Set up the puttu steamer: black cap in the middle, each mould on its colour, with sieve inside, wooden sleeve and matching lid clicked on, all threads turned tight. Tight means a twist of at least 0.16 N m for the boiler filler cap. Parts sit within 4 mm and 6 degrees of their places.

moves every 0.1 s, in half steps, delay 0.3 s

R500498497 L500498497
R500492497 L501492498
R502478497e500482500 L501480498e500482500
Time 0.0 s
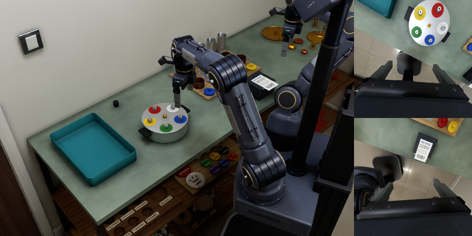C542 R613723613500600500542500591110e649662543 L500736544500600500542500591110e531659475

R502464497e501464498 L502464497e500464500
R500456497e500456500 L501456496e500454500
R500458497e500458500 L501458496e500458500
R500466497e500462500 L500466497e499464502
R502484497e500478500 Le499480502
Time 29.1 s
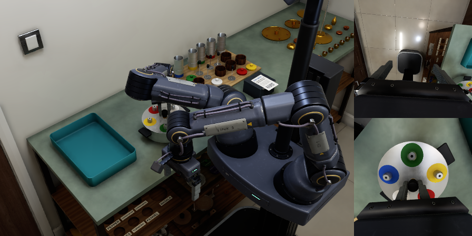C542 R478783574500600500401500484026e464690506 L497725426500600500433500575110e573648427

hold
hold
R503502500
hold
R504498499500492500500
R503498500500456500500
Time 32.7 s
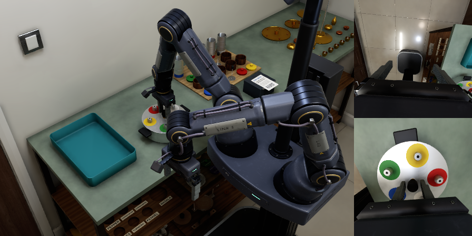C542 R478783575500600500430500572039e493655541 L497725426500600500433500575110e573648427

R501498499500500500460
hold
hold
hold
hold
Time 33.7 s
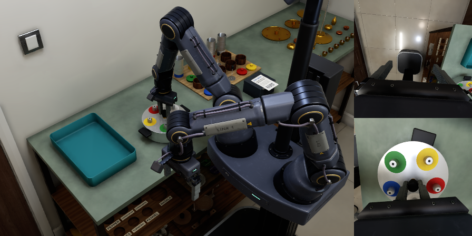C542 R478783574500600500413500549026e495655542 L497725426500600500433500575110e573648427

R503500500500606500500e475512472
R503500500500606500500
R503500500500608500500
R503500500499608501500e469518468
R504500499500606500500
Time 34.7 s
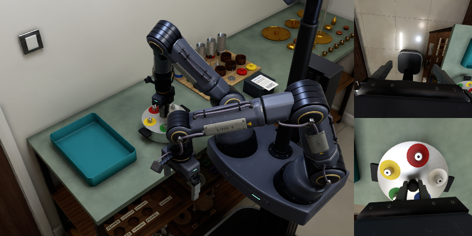C542 R478783575500600500563500578026e484661529 L496725426500600500434500575110e573648427

R503502497499604501500e471534467
R501502499499608501500
R501502499500606503500
R500502497501604501500
R500502497501606501500e478534472
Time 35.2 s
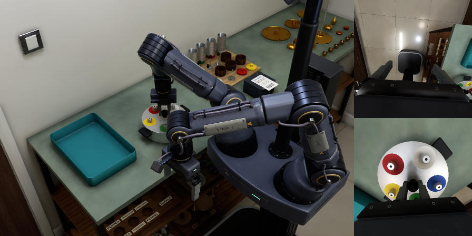C542 R478783575500600500599500490026e476668520 L497725426500600500433500575110e573648427

R500502497500606503500
R500502497500606503500e481534479
R501502499501604501500
R500502500500604500500
R500502500500606500500e484532482
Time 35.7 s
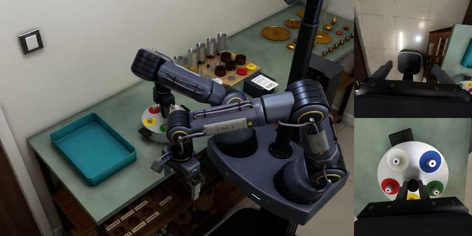C542 R478783575500600500545500411026e470677513 L497725426500600500434500575110e573648427

R500504500501608501500
R500504500501606501500
R500504500500604500500e488530487
R500504500500606500500
R500504500501598501500
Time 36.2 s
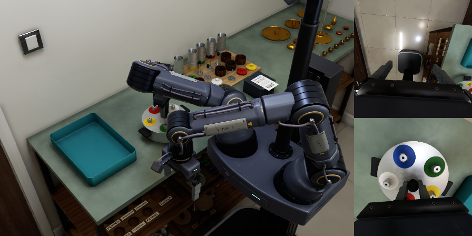C542 R478783574500600500449500414026e466685508 L497725426500600500433500575110e573648427

R500504500500564500500e493518493
R501504501500522500500
hold
hold
R501504501500498500513
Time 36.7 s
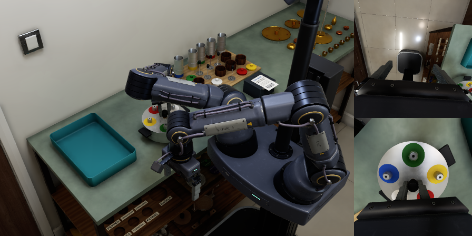C542 R478783574500600500402500482026e464690506 L497725426500600500433500575110e573648427

hold
hold
hold
hold
hold
R504498499500476500500
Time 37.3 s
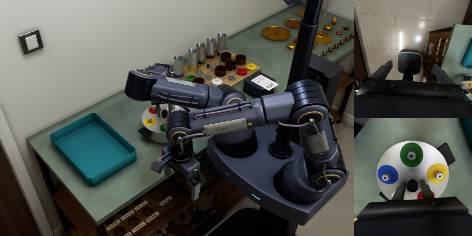C542 R478784574500600500401500483039e464691506 L496725426500600500433500575110e573648427

R503498500500434500500e504486504
R503498500500404500500
R501498499500392500500e509476510
R503498500500392500500
R503498500500394500500e511476512
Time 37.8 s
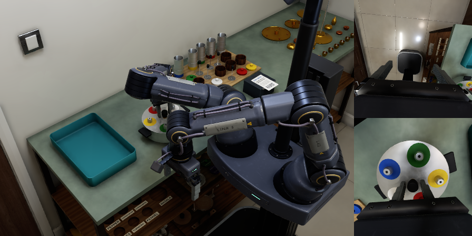C542 R478784575500600500412500452039e464689506 L497725426500600500433500575110e573648427

R503498500500392500500
R503496500500390500500e512474513
R501496499499392501500
R501498499500394500500e516472518
R503498500500394500500
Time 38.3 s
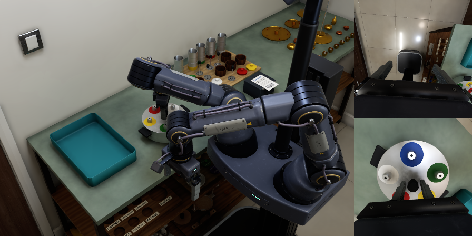C542 R478784575500600500495500400039e467682510 L497725426500600500433500575110e573648427

R503498500500392500500e516472521
R503498500500392500500
R503498500500392500500
R503498500500392500500e524470527
R503498500500392500500
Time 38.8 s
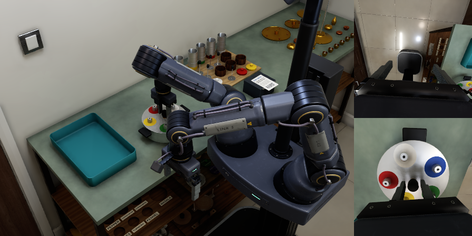C542 R478784574500600500581500442039e472674515 L497725426500600500434500575110e573648427

R503498500500392500500e524474527
R503498500500394500500
R503498497500394500500
R501498499500392500500
R503498500500394500500e524480530
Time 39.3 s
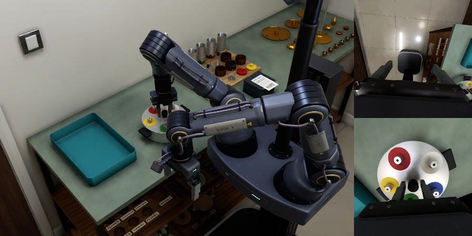C542 R478783574500600500592500539039e478665523 L497725426500600500433500575110e573648427

R503498500500394500500
R503498500500392500500
R503498500500392500500
R503496500500418500500
R501498499500462500500
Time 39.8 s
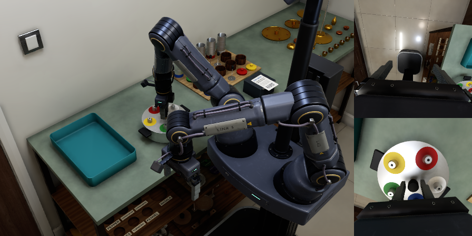C542 R478783574500600500515500599039e486659533 L497725426500600500433500575110e573648427

R501498499
hold
R503498500501500501460
hold
hold
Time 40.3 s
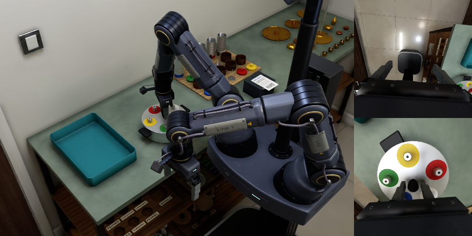C542 R478783574500600500467500595039e490657538 L497725426500600500433500575110e573648427

hold
hold
hold
R503498500500524500500e487506488
R503500500500564500500
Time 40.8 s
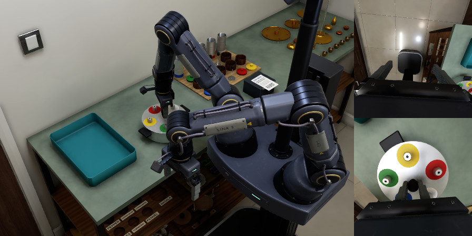C542 R478783574500600500467499594027e491656538 L497725426500600500433500575110e573648427

R503500500500590500500
R503500500499600501500
R504500499499602501500e471522467
R504502499500598500500
R503502497497600500500
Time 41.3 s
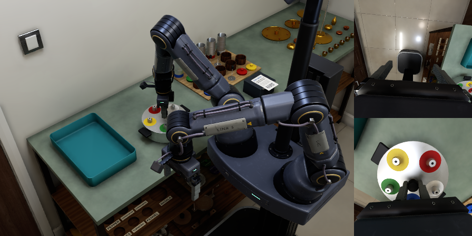C542 R478783575500600501517500599026e487658534 L497725426500600500433500575110e573648427

R503502497499600501500
R503502497500602500500
R503502497499602501500e469534468
R503504497499600501500
R501504499499600501500
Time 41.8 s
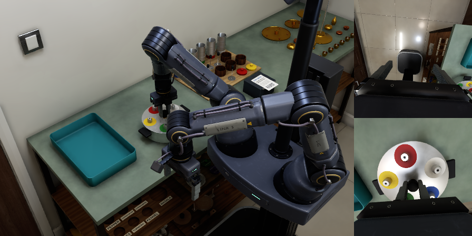C542 R478783575500600501590500544026e480663525 L497725426500600500434500575110e573648427

R501504499499578501500
R501504499500538500500
hold
hold
R501502499499502501514
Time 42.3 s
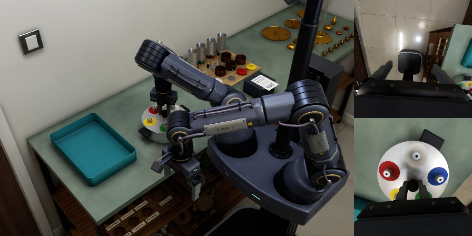C542 R478783575500600500594500466026e474671518 L497725426500600500433500575110e573648427

hold
hold
R501502499500500500500
hold
hold
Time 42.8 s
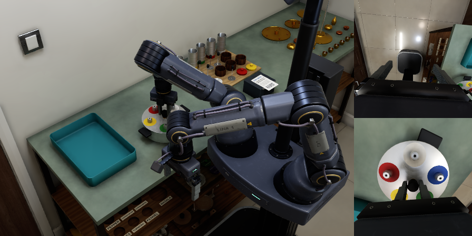C542 R478784574500600500593500463037e474671518 L497725426500600500433500575110e573648427

R504470499
R504442504e524474476
R506430524e522476489
R507432550500500500505e513482512
R511456579e498498549
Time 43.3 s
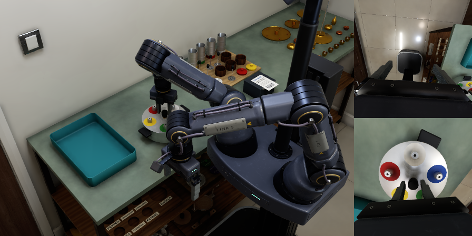C542 R478780574500600500593500463040e475670517 L496725426500600500433500575110e573648427

R515484596500500500508e484518576
R515496602
R515498607500500500511
R515498604
R515496604501500501503
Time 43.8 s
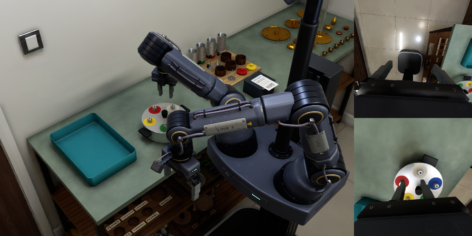C542 R480768593500600500593500463047e476667524 L497725426500600500434500575110e573648427

R515496602e495546579
R515498602500500500503e498552579
R515498604e506554585
R515496604501500501504e516550585
R516496603e525552582
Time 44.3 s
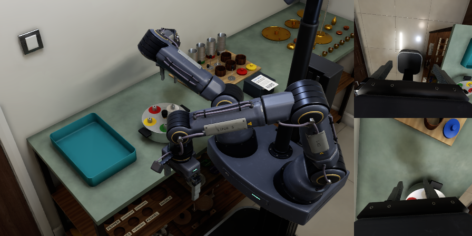C542 R483768622500600500593500463057e474678548 L497725426500600500433500575110e573648427

R515498604501500501503
R513498606
R513496603
R513496587
R509498567
